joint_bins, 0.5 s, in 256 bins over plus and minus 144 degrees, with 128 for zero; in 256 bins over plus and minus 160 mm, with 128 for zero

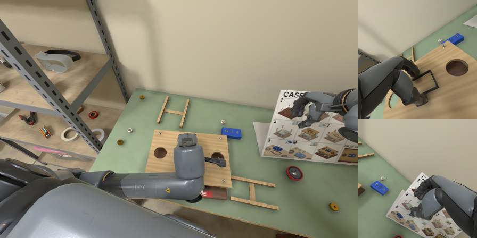R joints 46 89 -54 131 59 -55 52, 543 -238 1083, -2 -1 -100, 98 22 -2, 30, tips 17 24 123, 26 70 124, 6 70 125, -13 40 67. L joints 7 32 -63 131 -17 -103 85, 379 72 932, 0 -1 -100, -94 -35 0, 65, tips 17 -6 123, 27 -87 124, 6 -87 124, -13 -40 66. Torso joints 747. Base. Camera 120 25 1494, 56 20 -80, 34 -94 0

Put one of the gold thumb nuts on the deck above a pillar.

128 128 128 128 128 128 128 80 128 128 128 128 128 128 128 128 128 128 128 128 129 128 129 131 129 125 127 172 128 128 128 128 128 128 128 128 128 128 128 128 128 128 128 128
